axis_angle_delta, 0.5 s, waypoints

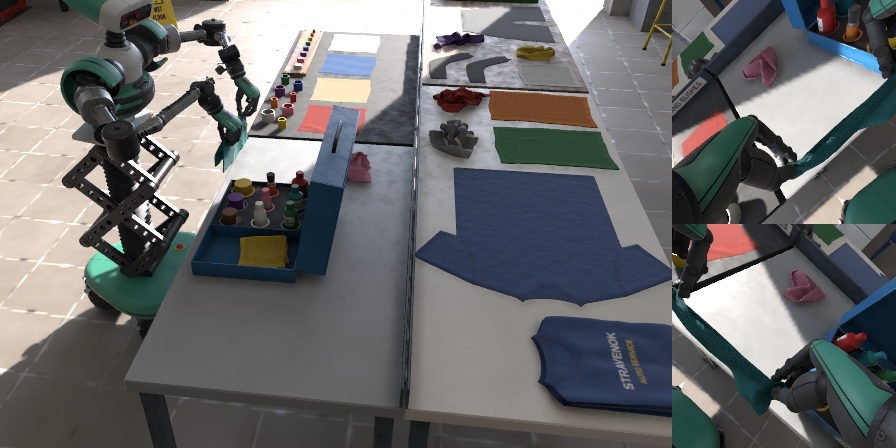R 443 -101 947, -24 5 -97, 95 23 -23, 0, tips 17 35 125, 26 50 126, 3 48 125, -10 43 56, -22 42 51. L 441 111 948, -24 -6 -97, -96 17 23, 2, tips 15 -32 125, 25 -48 125, 8 -49 126, -10 -43 56, -22 -42 51. Base. Camera 1128 -1975 2002, -13 80 -58, 99 16 0

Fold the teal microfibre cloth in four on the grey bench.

right position: -5.6 -0.2 -1.8; rotation: -0.52 0.62 0.59 0.2; thumb: 0.1 2.5 -0.9; index: -0.5 -1.2 -0.5; middle: 0.2 -0.9 -0.5; ring: 0.0 0.0 0.0; little: 0.0 0.0 0.0
left position: -5.9 -0.2 -1.6; rotation: 0.18 0.95 -0.24 0.2; gripper: 0.0; thumb: 0.2 -2.8 -1.0; index: -0.5 1.1 -0.5; middle: -0.3 1.1 -0.6; ring: 0.0 0.0 0.0; little: 0.1 0.1 0.0
